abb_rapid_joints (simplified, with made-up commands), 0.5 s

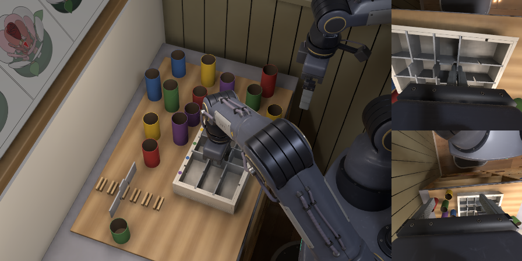R joints -18 -16 4 118 -18 85 25, 260 -212 261, 0 0 -100, 1 100 0, 110. L joints -36 51 1 90 -21 54 49, 432 -67 57, 1 0 -100, 4 100 0, 2. Torso joints 500. Base. Camera 235 605 1183, 21 -54 -82, -94 -34 -1
T_ROB_R: MoveAbsJ [-17.7,-15.7,4.1,117.6,-17.5,85.5,24.5], v10, fine, tool0;
T_ROB_R: g_MoveTo 110.0;
T_ROB_L: MoveAbsJ [-36.1,50.7,1.0,89.6,-21.3,53.7,49.0], v10, fine, tool0;
T_ROB_L: g_MoveTo 2.3;
Set_torso [500.2];
Set_base [0.0,0.0,0.0];

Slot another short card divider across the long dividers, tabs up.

T_ROB_L: MoveAbsJ [-35.9,51.1,0.9,89.5,-21.4,53.4,48.9], v10, fine, tool0;
T_ROB_L: g_MoveTo 17.3;
Set_base [0.1,0.0,0.0];
